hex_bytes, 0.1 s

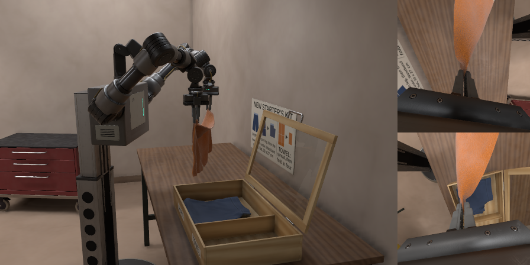R -15 304 1636, 0 100 0, 98 0 21, 5. L 55 304 2030, 0 100 0, -98 0 18, 4. Base. Camera 717, 0 22 98, 100 1 0

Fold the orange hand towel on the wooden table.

800800800800800800F89800800800800800800FA2800800800
